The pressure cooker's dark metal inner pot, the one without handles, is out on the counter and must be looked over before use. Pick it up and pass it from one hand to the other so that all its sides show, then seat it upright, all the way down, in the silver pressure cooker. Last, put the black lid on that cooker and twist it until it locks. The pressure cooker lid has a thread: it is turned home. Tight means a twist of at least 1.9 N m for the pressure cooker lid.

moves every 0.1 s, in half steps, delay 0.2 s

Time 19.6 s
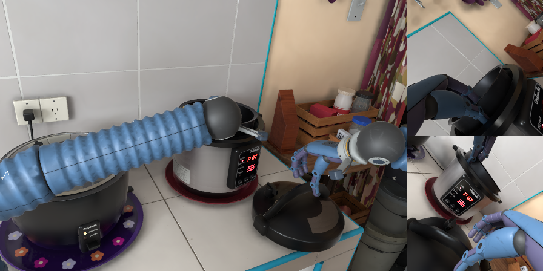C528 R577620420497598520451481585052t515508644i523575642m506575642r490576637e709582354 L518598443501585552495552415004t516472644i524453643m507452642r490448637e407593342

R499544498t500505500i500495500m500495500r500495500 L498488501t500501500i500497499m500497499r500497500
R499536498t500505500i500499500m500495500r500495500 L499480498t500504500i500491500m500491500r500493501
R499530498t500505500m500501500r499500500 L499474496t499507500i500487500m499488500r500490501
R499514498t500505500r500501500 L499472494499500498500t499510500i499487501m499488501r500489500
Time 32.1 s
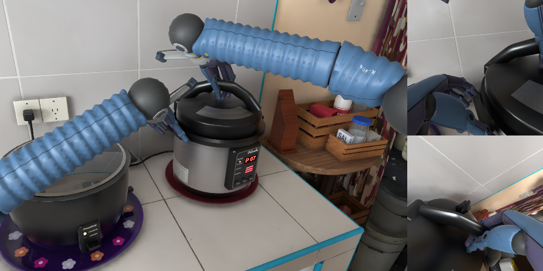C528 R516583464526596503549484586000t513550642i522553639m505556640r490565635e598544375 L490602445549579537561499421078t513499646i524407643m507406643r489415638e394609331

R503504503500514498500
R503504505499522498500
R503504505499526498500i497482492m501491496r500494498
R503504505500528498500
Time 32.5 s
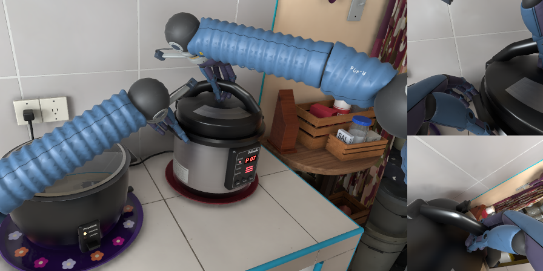C528 R516583464526596501557484581000t512551642i522554639m504556640r490568637e593545376 L490602445549579537560499420080t513500645i523405642m507404643r489415638e394609331

R503502505500530500500
R505504505498530500500
R505504505498528500500e433528498 Lt502460502
R505504505498526500500e431518486
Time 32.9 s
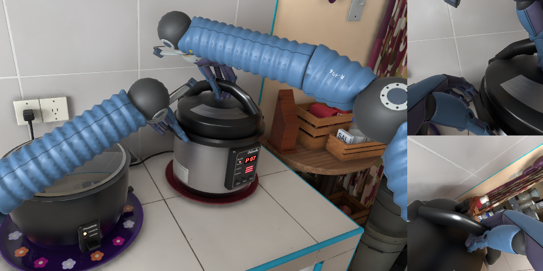C528 R515583465526596495571484568000t511552642i522553639m505557640r491569637e584549376 L490602445550579537560499420080t513500645i523406642m507404643r489415638e394609331

R505502503500520500500t509535486i498484494m501489496r499492498e443514488
R508502502 Lt501462500i498532495m499520496
hold
hold
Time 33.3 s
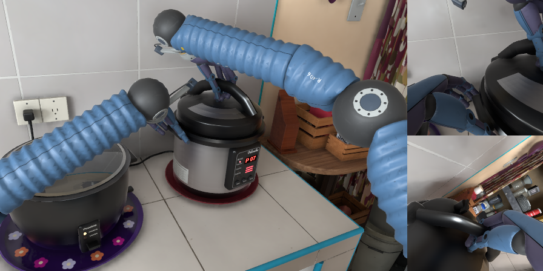C528 R515583465526596491581483557000t511552642i522552639m505558641r491571637e575549373 L490602445549579537560499420078t513499646i523405642m507404643r489415638e394609331

R507504504498514500500e453526497
R507504504500522502500e434524491 Li499531496
R505502505507528506500t510536486r498491498e442526492
R504500507514532510500e457526500 L505500497
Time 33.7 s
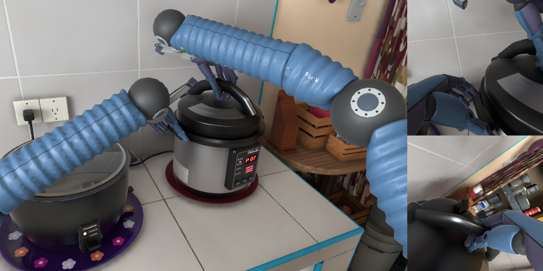C528 R515583465526596491582483555000t511552642i523551639m505558641r492571637e573549372 L490602445550579537560499420080t513500645i523405642m507404643r489415638e394609331

R506500508517534514500e467522502
R507500506517534514500t513536485i497488495r497490497e470524503
R507500506519536515500e474526506 L505500497
R507500506521536517500t515537485m500488495r497490498e481520510
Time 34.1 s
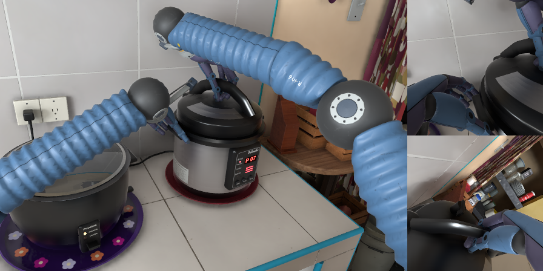C528 R514583467519598494591485538000t509552642i523549638m505559641r492573637e567548369 L490602445550579537560499420080t513501644i523406642m507404643r489415638e394609331

R509498506520536519500t516538485r497491499e485518511
R509498504518536519500e489520512
R510498502513526513500t518539484i497489495m500489496r496490499e487520513
R508498500508516510500e489518510
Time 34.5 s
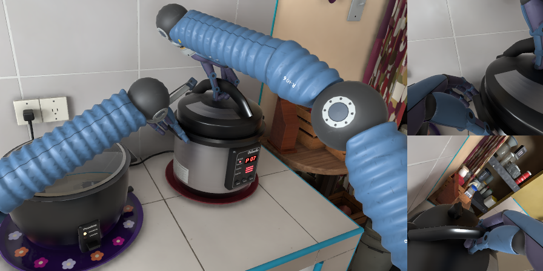C528 R513583469510599501598490519000t508550642i523549638m505559641r493577635e564549368 L490602445550579536560499420080t513501644i524406642m507404643r489415638e394609331

hold
R508498500t519539485
hold
R508500500506512508500t520539484
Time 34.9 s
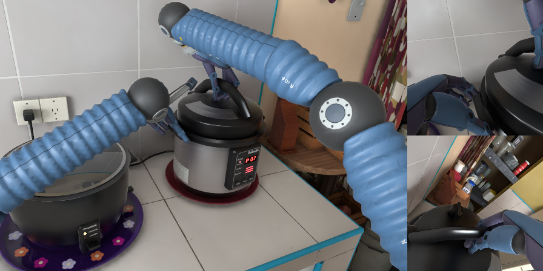C528 R513583469507600503599493512000t508550642i523550638m505560641r493579635e564549368 L490602446550579536560499420080t513500644i524405643m507404643r489415638e394609331

R508502500e491516512 L505502497e497506497
Rt521539484r495489499e491510510 Le497502495
Re495504511 Le498498493
Re495504513 Le496496493
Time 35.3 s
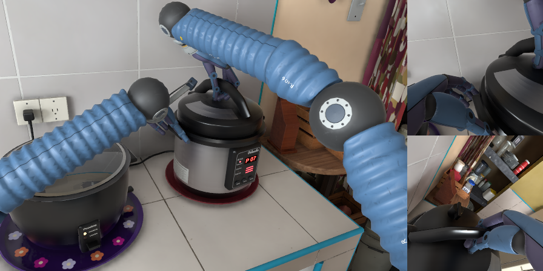C528 R513583469507600503599493511000t509550642i523550638m505560641r493578635e564549368 L490602446550579536560499420080t513500644i524405643m507404643r489415638e394609331

Rt521540484e495500513 Le496494491
R508502500e495498513 Le496492491
Re497494514 Le496490491
R508504500e495494513 L503504495e496490489
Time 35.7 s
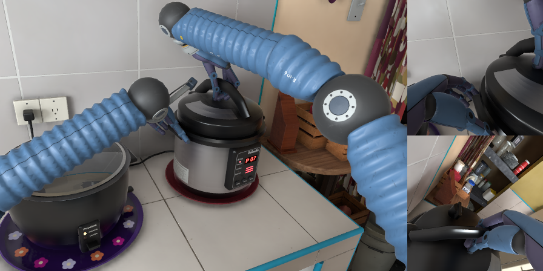C528 R513583469507600503599493511000t509550642i523550638m505559641r492578635e565545368 L490602446550579536560499420080t513500644i524405643m507404643r489415638e393606330

Re493494513 Le496488489
Re492496515 Lt502459502e496490491
Re492496515 Le498490491
Re493496513 Le498488491
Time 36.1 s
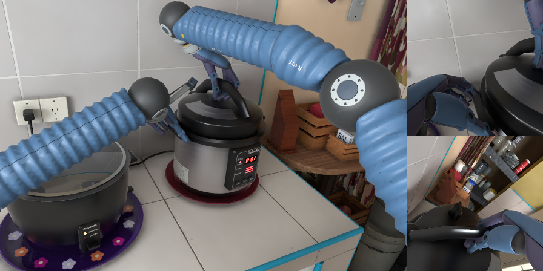C528 R513583469506600503599494511000t510550642i523550639m506559641r492578635e566539368 L490602446550579536560499420080t513500645i524405642m507404643r489415638e393602328

Rt521540483i497487494e491498512 Le498488491
Re491498512 Le498490491
Re492498515 Le498490491
Re494496515 Le498488491
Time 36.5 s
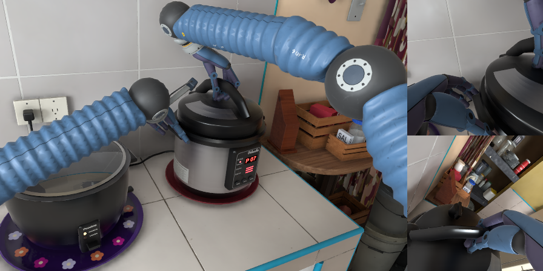C528 R513583469506600503599494511000t510550642i523550638m506559641r492578635e567534368 L490603446550579537560499420078t513498646i524405642m508404643r489415638e393597326

R508502502e495494513 Le498486491
Re493494513 Le498486491
Re493494513 Le498486491
Re495494513 Le498486493
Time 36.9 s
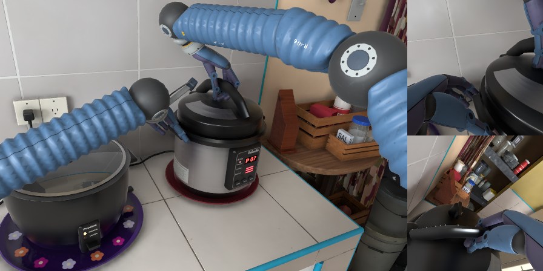C528 R513583469507600503599493511000t511550642i524550638m506559641r492578635e567529369 L490603446550579536560499420078t513498646i524405642m508404643r489415638e392593325

Re494494515 Le499486494
Re494494515 L503502495e499486494
Re495492513 Le499484494
R508500502e495492513 Le499484494
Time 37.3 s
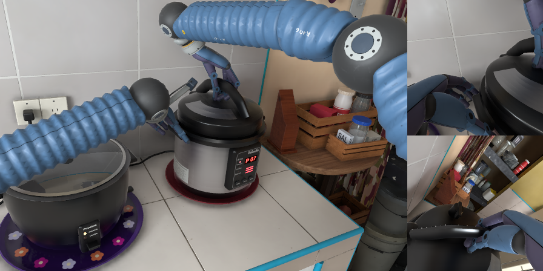C528 R513583469507600503599493511000t511550642i524550638m506559641r492578635e567523369 L490603446550579537560499420078t513498646i524405642m508404643r489415638e392589323

Re494494515 L503500495e499484494
Re492494515 Le499484494
Re492494515 Le499484494
Re492498515 Le499488494
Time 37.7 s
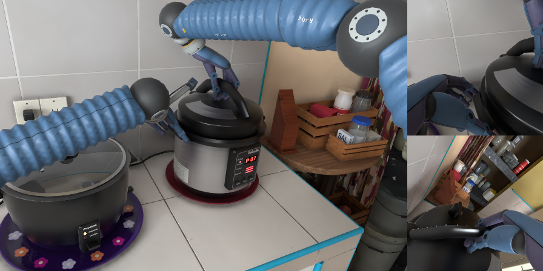C528 R513583469506600504599493511000t511550642i524550638m506559641r492578635e568517370 L490602446550579536560499420078t513498646i524405642m508404643r489415638e392584322

Re491506512 Le499492496
R508498500e491512510 L503500495e499498498
Re491516510 Le500502498
Re491516510 L503498497e500502498
